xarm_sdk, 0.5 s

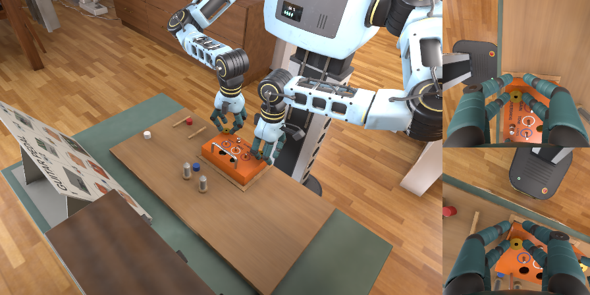R 343 -57 88, -8 -3 -100, -40 92 0, 17, tips 19 -17 131, 19 17 131, -19 18 131, -19 -18 131. L 359 107 87, -1 9 -100, 100 8 0, 15, tips 19 18 129, 19 -13 128, -19 -18 131, -19 17 130. Base. Camera 875 367 665, -54 -46 -71, -68 73 5
right.set_servo_cartesian([343.2, -57.5, 88.2, -180.0, -4.8, -156.6])
right.set_gripper_position(132)
right.move_thumb(18.6, -16.6, 131.0)
right.move_index(18.6, 17.0, 130.8)
right.move_middle(-18.6, 18.0, 131.4)
right.move_ring(-18.6, -18.1, 131.5)
left.set_servo_cartesian([359.0, 107.1, 87.5, -179.9, -5.0, 94.5])
left.set_gripper_position(112)
left.move_thumb(18.7, 17.9, 129.5)
left.move_index(18.6, -13.0, 127.9)
left.move_middle(-18.6, -17.7, 130.6)
left.move_ring(-18.6, 17.4, 130.4)
base.move(0.0, 0.0, 0.0)

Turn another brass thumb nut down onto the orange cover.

right.set_servo_cartesian([344.7, -39.9, 88.5, -180.0, -5.1, -214.7])
right.set_gripper_position(253)
right.move_thumb(18.6, -24.1, 131.0)
right.move_index(18.6, 25.0, 130.8)
right.move_middle(-18.6, 21.5, 129.1)
right.move_ring(-18.6, -21.8, 129.7)
left.set_servo_cartesian([375.2, 100.5, 87.6, -180.0, -5.2, 36.4])
left.set_gripper_position(0)
left.move_thumb(18.7, 7.4, 124.4)
left.move_index(18.6, 1.1, 119.6)
left.move_middle(-18.6, 5.8, 117.9)
left.move_ring(-18.6, -5.9, 117.6)
base.move(-0.1, 0.2, 0.0)
